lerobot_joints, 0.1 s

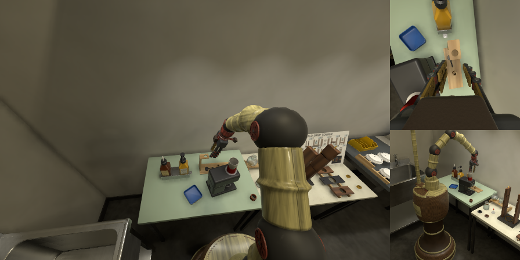R joints 6 15 27 92 22 41 -108, 633 8 1008, 14 24 -96, 99 -8 12, 45. Torso joints 247. Base. Camera 60 184 1745, 73 -7 -67, -9 -100 0
{"j1.pos": 6.0, "j2.pos": 14.8, "j3.pos": 27.0, "j4.pos": 92.3, "j5.pos": 22.3, "j6.pos": 41.4, "j7.pos": -108.3, "grip.pos": 34, "t1.pos": 247.5, "forward.pos": 0.0, "left.pos": 0.0, "turn_left.pos": 0.0}

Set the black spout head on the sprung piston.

{"j1.pos": 10.5, "j2.pos": 21.4, "j3.pos": 28.2, "j4.pos": 87.0, "j5.pos": 26.3, "j6.pos": 46.0, "j7.pos": -123.4, "grip.pos": 34, "t1.pos": 247.4, "forward.pos": 0.0, "left.pos": 0.0, "turn_left.pos": 0.0}
